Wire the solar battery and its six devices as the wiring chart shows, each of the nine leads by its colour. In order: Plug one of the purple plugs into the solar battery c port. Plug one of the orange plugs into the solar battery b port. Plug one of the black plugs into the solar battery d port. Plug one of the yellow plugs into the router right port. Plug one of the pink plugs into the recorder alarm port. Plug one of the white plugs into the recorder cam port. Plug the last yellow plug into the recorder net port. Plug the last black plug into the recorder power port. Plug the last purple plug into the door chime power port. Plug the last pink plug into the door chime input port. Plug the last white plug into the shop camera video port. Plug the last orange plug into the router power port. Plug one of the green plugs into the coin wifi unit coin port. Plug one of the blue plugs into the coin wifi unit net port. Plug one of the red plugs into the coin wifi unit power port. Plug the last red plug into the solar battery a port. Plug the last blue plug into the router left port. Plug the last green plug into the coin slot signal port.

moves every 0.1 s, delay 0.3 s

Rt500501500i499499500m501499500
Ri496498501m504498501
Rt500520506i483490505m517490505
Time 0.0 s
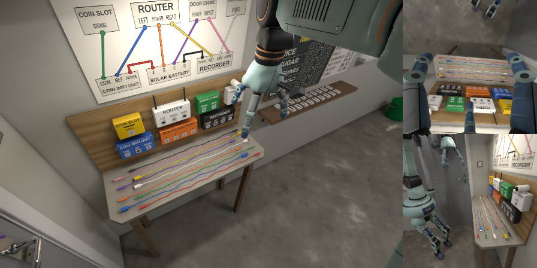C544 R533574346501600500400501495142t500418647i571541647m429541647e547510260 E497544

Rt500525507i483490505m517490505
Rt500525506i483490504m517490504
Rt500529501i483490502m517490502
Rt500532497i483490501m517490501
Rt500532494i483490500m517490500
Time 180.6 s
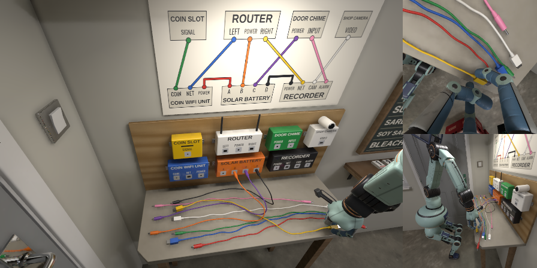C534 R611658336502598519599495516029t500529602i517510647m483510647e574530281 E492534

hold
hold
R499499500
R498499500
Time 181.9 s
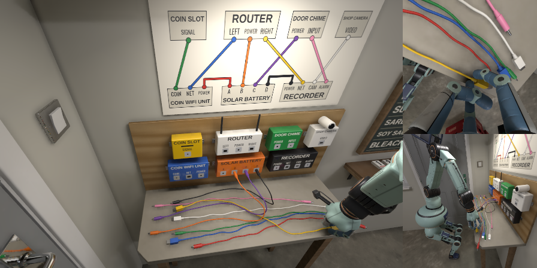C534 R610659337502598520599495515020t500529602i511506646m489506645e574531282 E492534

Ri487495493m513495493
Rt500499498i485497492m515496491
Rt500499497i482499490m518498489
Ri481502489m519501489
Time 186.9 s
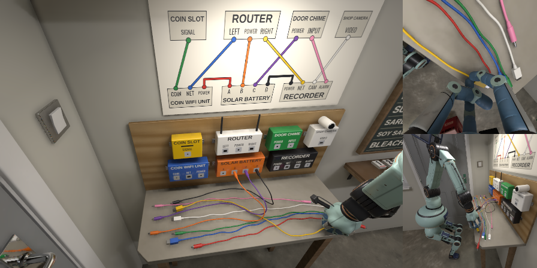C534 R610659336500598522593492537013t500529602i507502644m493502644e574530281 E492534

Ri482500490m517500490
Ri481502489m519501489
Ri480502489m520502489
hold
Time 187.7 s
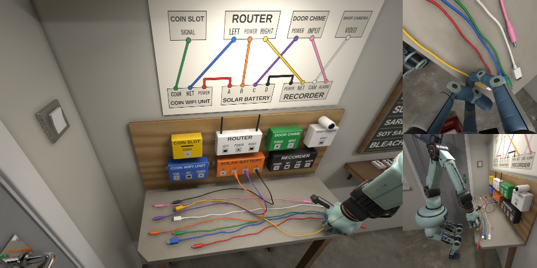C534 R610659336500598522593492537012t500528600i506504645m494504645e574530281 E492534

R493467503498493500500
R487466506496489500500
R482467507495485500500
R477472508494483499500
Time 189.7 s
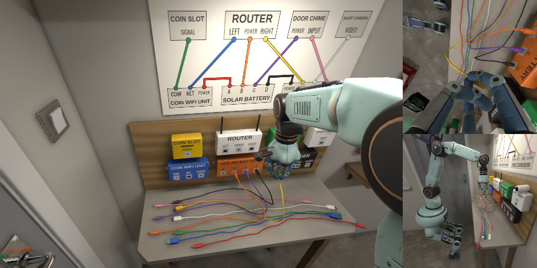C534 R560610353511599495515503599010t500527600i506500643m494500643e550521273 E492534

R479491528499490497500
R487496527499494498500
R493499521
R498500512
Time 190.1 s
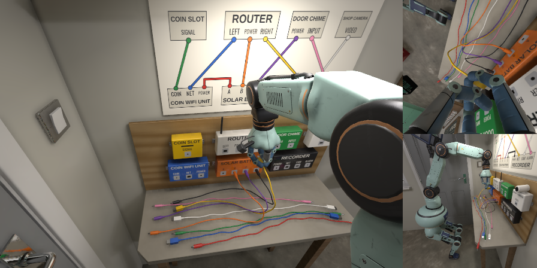C534 R547603360518598496493506600010t500527600i506500643m494500643e545524277 E492534

hold
R500500500
hold
R500500500
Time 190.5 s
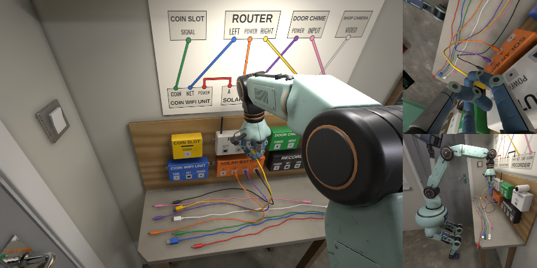C534 R545602367520598495490507599010t500527600i506500643m494500643e543530285 E492534

R501502503499501501500
R503504506498501503500
R503505507498501503500
R503504506498501502500
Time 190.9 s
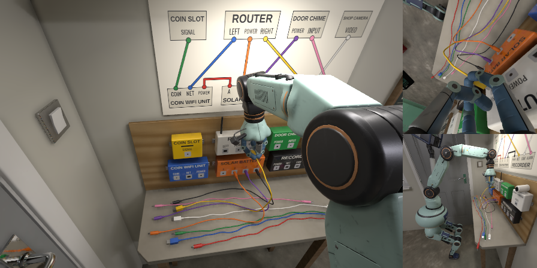C534 R545602367520598495490507599010t500527600i506500643m494500643e543529285 E492534

R502503505499501501500
R502504504
R502502503
hold
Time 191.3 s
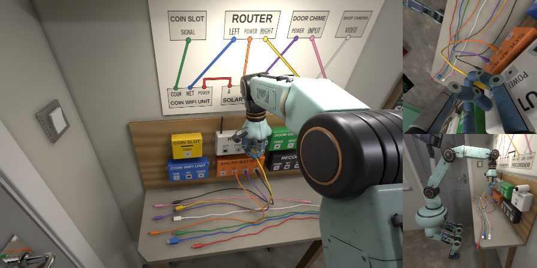C534 R546604370516598492491509599010t500527600i506500643m494500643e544533289 E492534

R500500500
hold
hold
R501501501500500501500
R501502502500500502500
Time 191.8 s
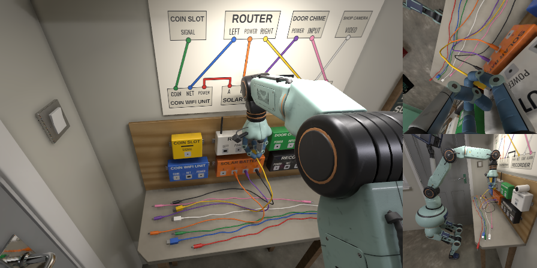C534 R546605371516598492492509599010t500527600i506500643m494500643e545534290 E492534

R501501503
R500500503
R499500502
R499500502i492500497m507500497
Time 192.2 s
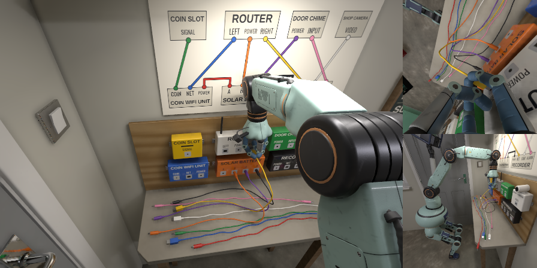C534 R546605372514599492492509599010t500527600i506500643m494500643e545534290 E492534

Ri488500495m512500495
Rt500501501i483501492m516501492
Rt500501502i481503491m519502491
Ri480502489m520502489
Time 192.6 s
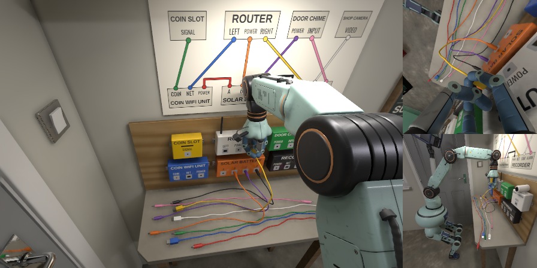C534 R546605372514599492492509599011t500527600i506500644m494500644e545535291 E492534

R500500501501500500500
R500499502505499501500
R500499502510498501500
R500499501513497501500
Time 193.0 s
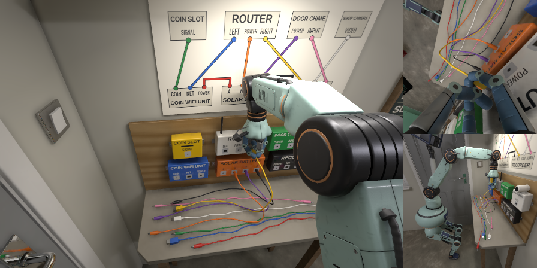C534 R546605372514599492492509599011t500528602i506501644m494501644e545535292 E492534

R499499500514497502500
R499498501514497502500
R500498502514497501500
R500499502514497501500
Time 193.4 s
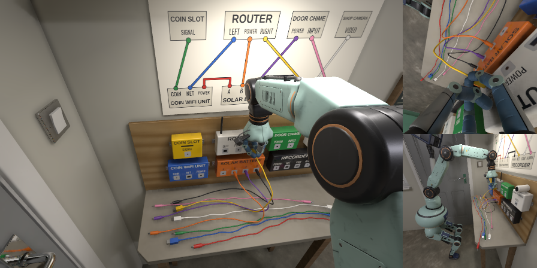C534 R546605373513599506488495599011t500529602i506501644m494501644e545530285 E492534

R499499502513497502500
R499499505509498501500
R499499507
R499499509
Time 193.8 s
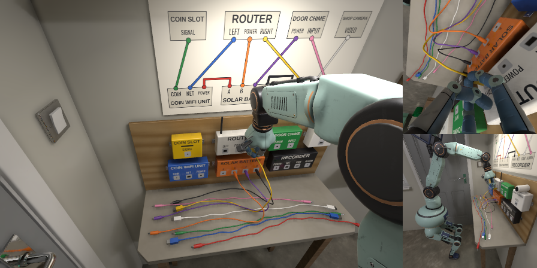C534 R546605373510596526484476596011t500529602i506500644m494500644e546522275 E492534

R499499509
R499499510t500499498i493505498m507504498
R498499510i489508496m512507496
R498499510i488507496m513507495
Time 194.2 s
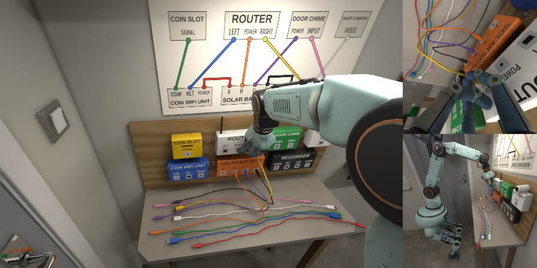C534 R546605375509595530483472594012t500528602i506497643m494497643e546521273 E492534

R498500510i486506495m515506495
R498499510t500501501i484505494m516505493
R498500511t500501502i483504494m516504493
hold
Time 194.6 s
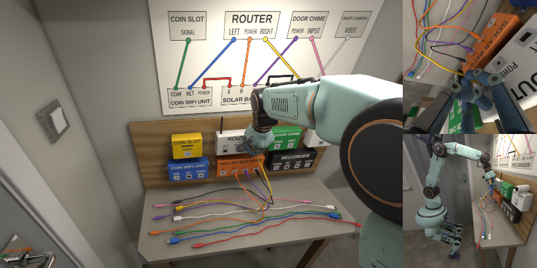C534 R546605377509595530483472594014t500528600i507494642m494494642e546522275 E492534

hold
hold
hold
R500500501
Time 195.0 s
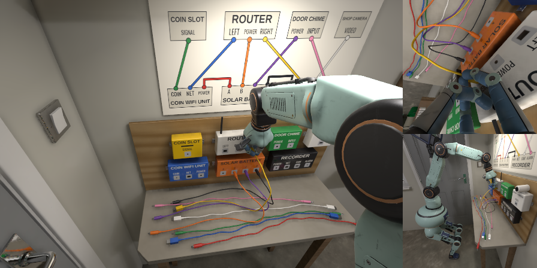C534 R545605378509595530483472594020t500528602i506489640m493489640e546523276 E492534

R501500496
R501500493
R501500493
R501500495
hold
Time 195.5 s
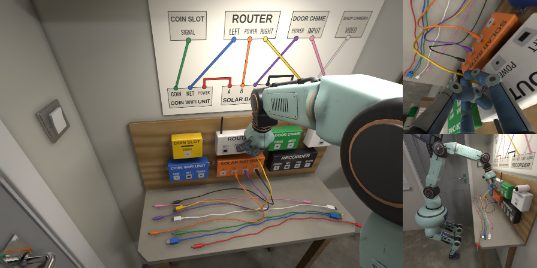C534 R546605376509595531483471594015t500529602i506493642m493494642e546522274 E492534

hold
hold
Rt500499498i510505503m492505501
Ri507504500m493504500
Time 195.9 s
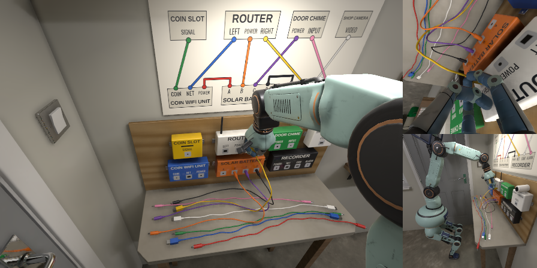C534 R546605374509595531483471594011t500528602i506498644m493499644e546521272 E492534

Ri507504500m493504500
Ri508506500m491506501
R500500500i507507502m494506502
Ri504506502m497505502
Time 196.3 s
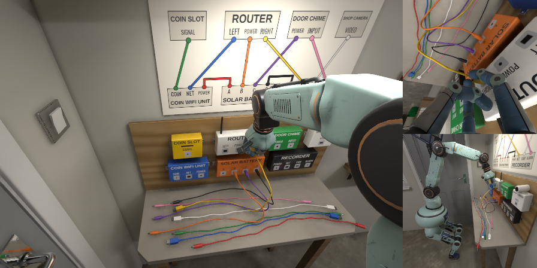C534 R546605374509595531483471594017t500528600i511501644m488502644e546521272 E492534

Rt500501501m500503502
Rt500501502m501502501
Ri499501501
hold
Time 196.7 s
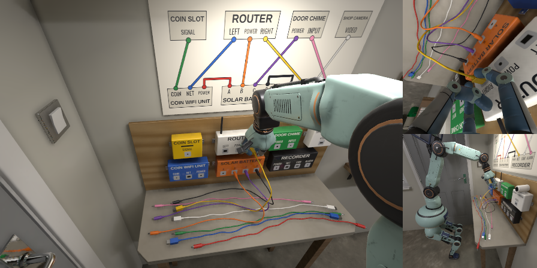C534 R546605374509595531483471594028t500528600i517508646m482508646e546521272 E492534

hold
R501492496
R502484492500501501500
R509486490499505503500
R517492492498510504500
R522501495497513506500
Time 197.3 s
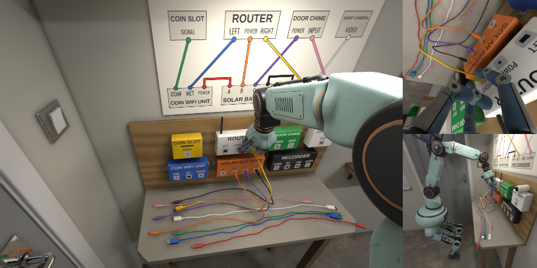C534 R546603373509595531483470594029t500529602i516509647m483510646e546520271 E492534

R524507496497515507500
R524511497497517506500
R524513497497518504500
R523515498498517503500
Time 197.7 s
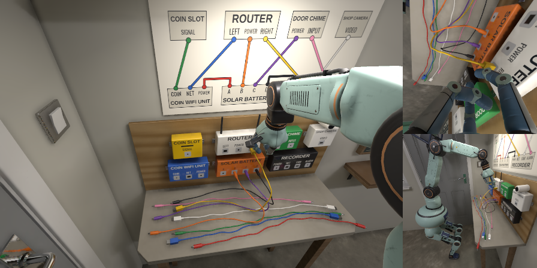C534 R554601370506596527500473596028t500529602i516509647m483510646e548519269 E492534

R523517497498518502500
R521519497497519501500
R520519498497518501500
R521519498498518501500
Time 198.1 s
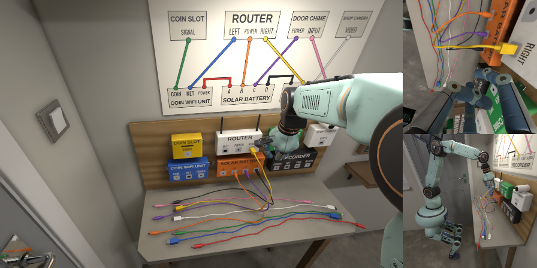C534 R564607369506597522527477593028t500529602i516509647m483510646e551521272 E492534

R521518498498518501500
R521519498498518501500
R521519499498519501500
R521519499498519502500
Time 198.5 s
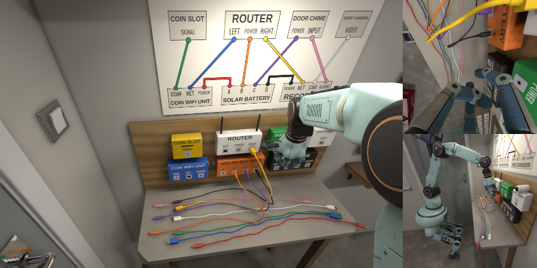C534 R573615368509598516552481583028t500529602i516509647m483510646e554523276 E492534

R521519498498518502500
R522519498498518502500
R522519498498518502500
R521519498499518502500
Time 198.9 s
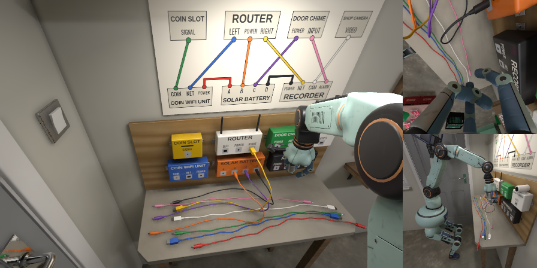C534 R583623367510599510574486565028t500528602i516509647m483510646e557527282 E492534

R521519498499518502500
R522519498499518502500
R523519497499518502500
R521518497500518502500
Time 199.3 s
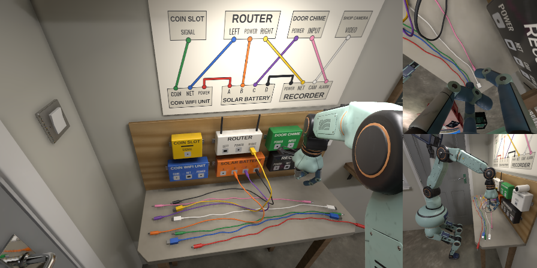C534 R592632366509600504590490543028t500529602i516509647m483510646e562532287 E492534

R520517498500517502500
R516514500500513502500
R511509502500509501500
R505504501
